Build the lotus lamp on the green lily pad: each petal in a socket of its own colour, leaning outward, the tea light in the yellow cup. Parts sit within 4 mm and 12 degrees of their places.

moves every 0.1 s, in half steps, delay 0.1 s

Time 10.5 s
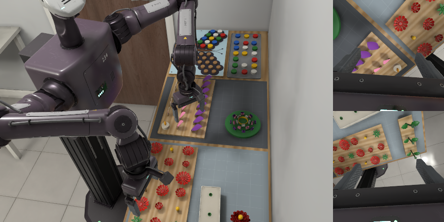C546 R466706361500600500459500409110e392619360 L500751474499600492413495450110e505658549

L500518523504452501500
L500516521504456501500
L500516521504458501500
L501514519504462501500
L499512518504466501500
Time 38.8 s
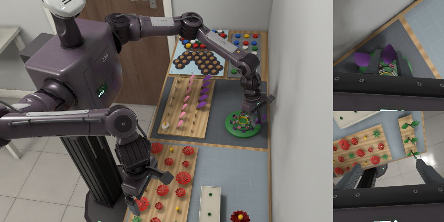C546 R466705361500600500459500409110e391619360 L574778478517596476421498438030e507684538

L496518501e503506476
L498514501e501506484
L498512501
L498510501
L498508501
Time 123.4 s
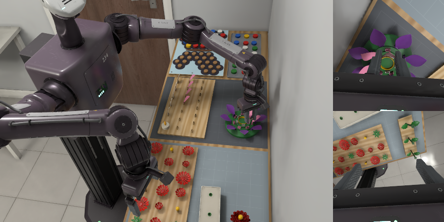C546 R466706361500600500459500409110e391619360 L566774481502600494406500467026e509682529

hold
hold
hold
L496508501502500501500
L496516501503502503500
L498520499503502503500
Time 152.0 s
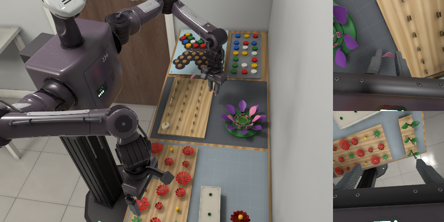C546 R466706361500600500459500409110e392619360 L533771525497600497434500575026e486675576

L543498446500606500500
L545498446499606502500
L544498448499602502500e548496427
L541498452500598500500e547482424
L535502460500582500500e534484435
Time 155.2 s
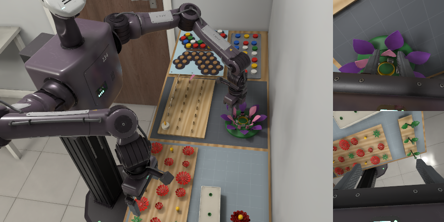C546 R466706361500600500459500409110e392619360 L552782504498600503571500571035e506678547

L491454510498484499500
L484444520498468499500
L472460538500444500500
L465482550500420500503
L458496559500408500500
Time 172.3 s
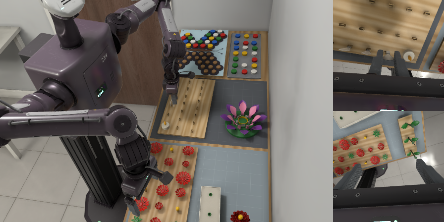C546 R466705361500600500459500409110e392619360 L487767513501600499490500401021e477674583

L616498482499462496500
L614500481499462496500
L614498481501460496500e546512457
L614498481501462496500e548508451
L612498481501464496500e544516448
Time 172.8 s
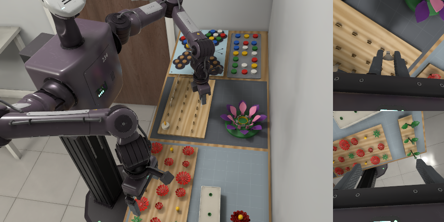C546 R466705361500600500459500409110e392619360 L520767508503600501527500404021e488677574

L608498481501464496500e537542444
L607498483501464496500e532552439
L610502486501462498500e538536426
L610502486501462498500
L603498484501466496500
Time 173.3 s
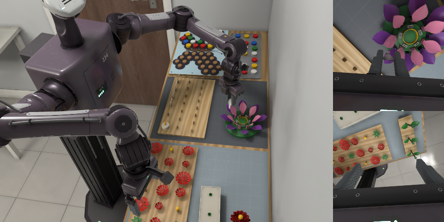C546 R466705361500600500459500409110e392619360 L552767503503600502559500420021e499686557

L577506487502474494500
L550520492503482497500
L527524500501490498500
L510518501
L499510502501500498500
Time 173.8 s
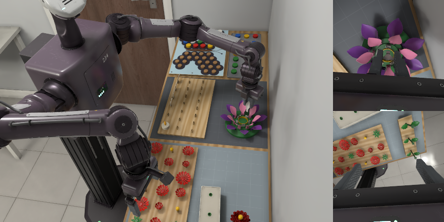C546 R466706360500600500459500409110e391619360 L568772501504600504574499432021e506687540

hold
hold
L498506501
L498516501498500501500
L498520501
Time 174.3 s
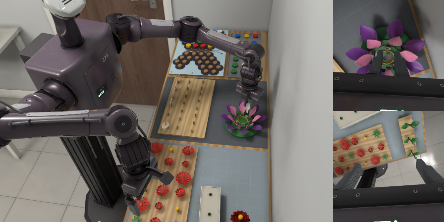C546 R466706361500600500459500409110e391619360 L568775501504600503573499432021e506689539

L498520501498500501500
L498520501
L498516501
L498512501
L498510501
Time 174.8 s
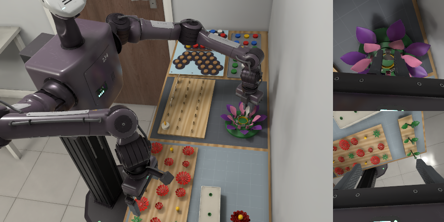C546 R466706361500600500459500409110e391619360 L568780501503600502573499432022e506690538

L496508501
L496504501
L498502499
hold
hold
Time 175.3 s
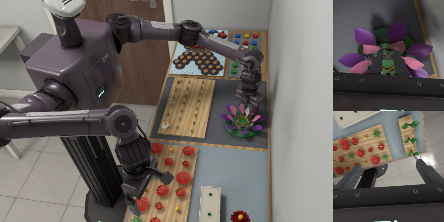C546 R466705361500600500459500409110e391619360 L568781501503600502573499432022e506691537

hold
L498498501500500500510
L498498501500500500508
hold
hold
hold
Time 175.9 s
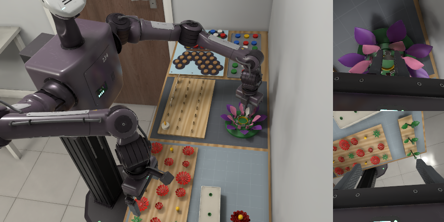C546 R466706361500600500459500409110e391619360 L568782501503600502573499432030e506691537

hold
L498492501
L498480501
L496464501
L496450501
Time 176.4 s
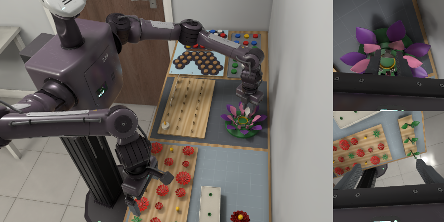C546 R466706361500600500459500409110e391619360 L568779501503600503573499432030e506691537

L484454504500504500500
L468474509500510500500
L442492519499520502503
L412498529499530502500e469494578
L391500537498536501500
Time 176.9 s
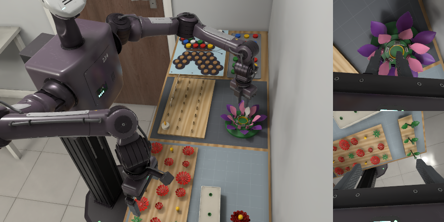C546 R466706360500600500459500409110e391619360 L559771504503600502565499424030e503688547

L380500540499540502500
L378498539499542502500
L376500539499542502500
L376500541499542504500
L376500541499542504500
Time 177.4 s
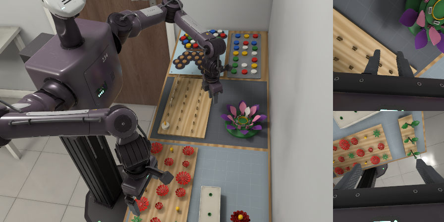C546 R466706361500600500459500409110e392619360 L522771516503600500527499404033e484681576

L376500539499542502500
L376500539501542502500
L380500540501540502500
L387500538499538502500
L406508531499532502500
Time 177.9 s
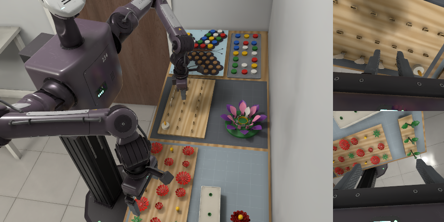C546 R466705361500600500459500409110e392619360 L492771526501600500492500400033e471670587

L434520520499522502500
L461524512499512502500
L484522506
L495514503
L498504499500500500500
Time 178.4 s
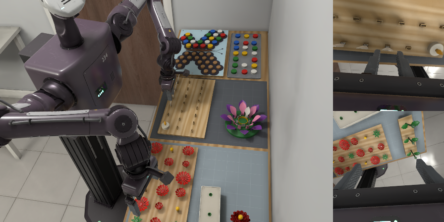C546 R466706361500600500459500409110e392619360 L479777530500600500477500403033e464664590

L498500501
hold
hold
L498508499
L499518502
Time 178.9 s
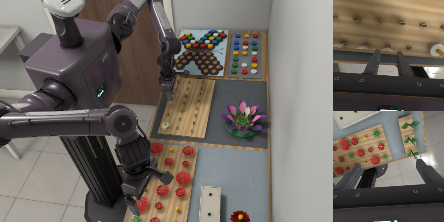C546 R466705361500600500459500409110e392619360 L479777530500600500477500403033e465664590

L499524502
L499528502
L499526502
L498520501500500500496
L498514499
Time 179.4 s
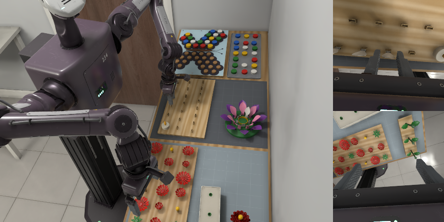C546 R466706361500600500459500409110e392619360 L479785530500600500477500403033e467668589

L498508499
hold
hold
L498498501501500498496
hold
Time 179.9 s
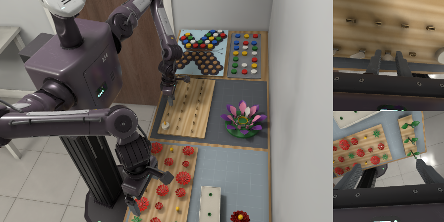C546 R466706361500600500459500409110e392619360 L479786530500600500477500403027e468669588

L498500499500500500496
hold
L498498499500500500496
L498498499500500500506
L498498499500500500506
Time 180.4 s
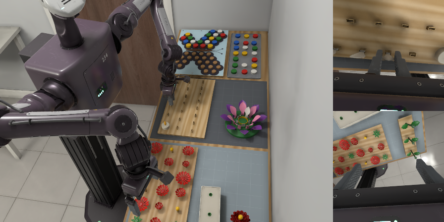C546 R466706361500600500459500409110e392619360 L479786530500600500477500403024e468669588

L498496499500500500506
hold
L498498501500500500506
hold
hold
L498488501500500500506
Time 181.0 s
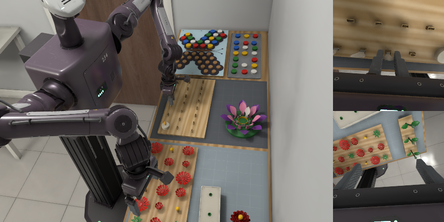C546 R466706361500600500459500409110e392619360 L479785530500600500477500403022e468669588

L500472500
L505448497
L514432494500502500500
L536442483501504498500
L563462470501504498500
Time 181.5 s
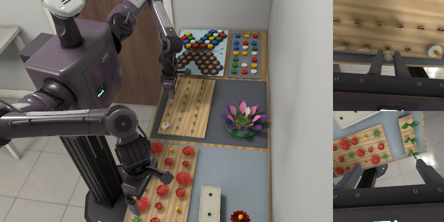C546 R466705361500600500459500409110e392619360 L482773529500600500476500403021e465664590

L591482460500504500500
L608496452501506498500
L613500450499508498500e570554454
L613498450499508498500e568546447
L615496448499508496500e565544440
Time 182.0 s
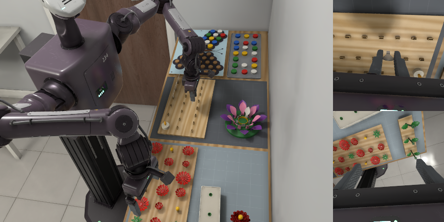C546 R466706361500600500459500409110e392619361 L510770517501600499470499405021e478676582

L609500448499506496500e563538433
L611498449499506496500e565516427
L613498450499508496500e565502419
L615498450499508496500e561500412
L610498451499506498500
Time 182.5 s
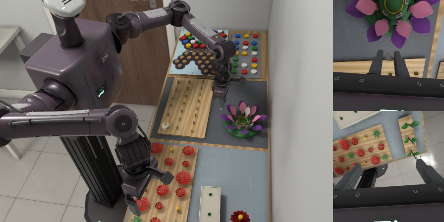C546 R466705361500600500459500409110e392619360 L542770502504600498463499407021e496683563

L606498452499506496500
L596500457499506496500
L572506469499504496500
L545512480
L521514492501502498500
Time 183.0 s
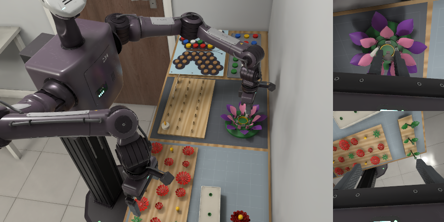C546 R466706360500600500459500409110e391619360 L568771491505600497459499409021e507684539

L506510500
L499506504
hold
hold
hold
hold
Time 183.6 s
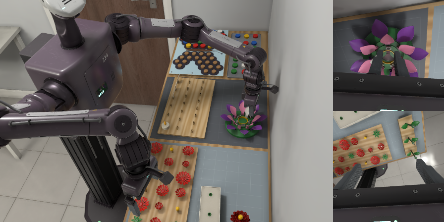C546 R466706361500600500459500409110e391619360 L570773490506600497458500409021e508684534

hold
L496498501
hold
L496498501
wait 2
L498506501501498502500
L498514501503498505500
L496520499503498505500
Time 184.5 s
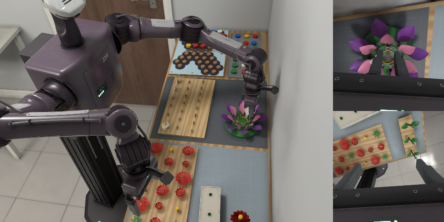C546 R466705361500600500459500409110e391619360 L570774490504600498459500409021e508685533

L496522499
L498520501
L497514503
L495512503
L496510501
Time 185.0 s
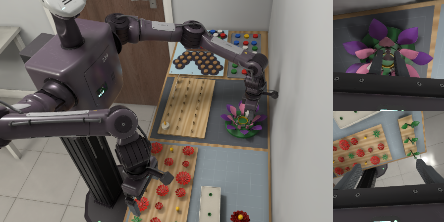C546 R466706361500600500459500409110e391619360 L570780490503600499459500409021e508687528

L498508499
L498504499
hold
hold
L497498503500500500510
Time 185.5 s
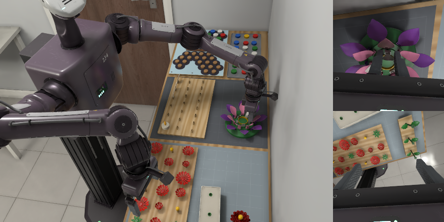C546 R466706360500600500459500409110e391619360 L570781490503600499459500409021e508688527

L497498503500500500508
L496498501
hold
hold
hold
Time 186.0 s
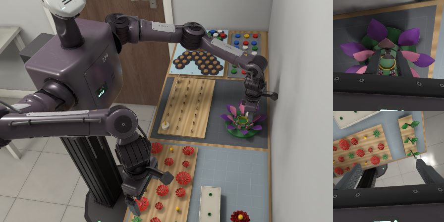C546 R466706361500600500459500409110e391619360 L570782490503600499459500409029e508688527

L498496501
L498486501
L496474501
L490466505
L482462511500498500500
L462474522
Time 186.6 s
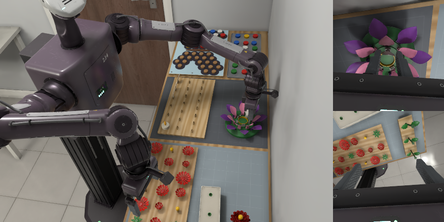C546 R466706360500600500459500409110e391619360 L569777490503600499459500409029e508686530

L441490537499496502504e486496569
L421500550499494502500e475496586
L408500559500494500500
L403498561500496500500
L401498561499496502500
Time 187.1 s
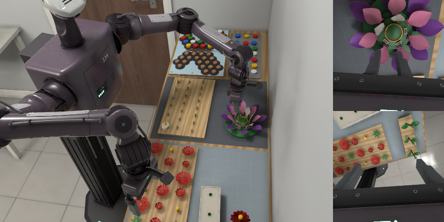C546 R466706361500600500459500409110e391619360 L552774501503600499464500407029e502685553

L401500561499494502500
L401500561501494502500
L402500559501494502500
L401500561499494502500
L401500561499496502500
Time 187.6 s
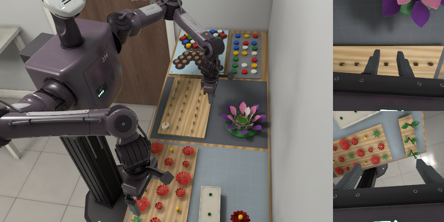C546 R466705361500600500459500409110e392619360 L525774518502600500469501405033e485680576

L401498561499496502500
L401498561499494502500
L401500561499494502500
L408500557499494502500e427448529
L416500553e432454520
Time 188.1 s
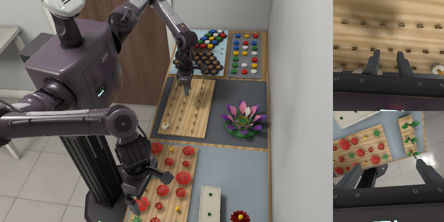C546 R466705361500600500459500409110e392619360 L498774535501600500474500404033e465665590

L436506540500496500500
L457512525
L478512512
L492510506
hold
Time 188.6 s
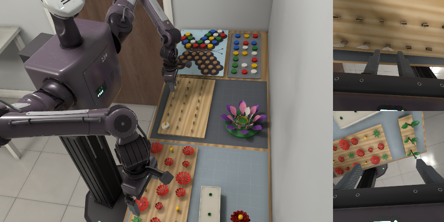C546 R466705361500600500459500409110e392619360 L483776544500600500477500403033e453657593

hold
hold
L498508499
L498518499
L500526500
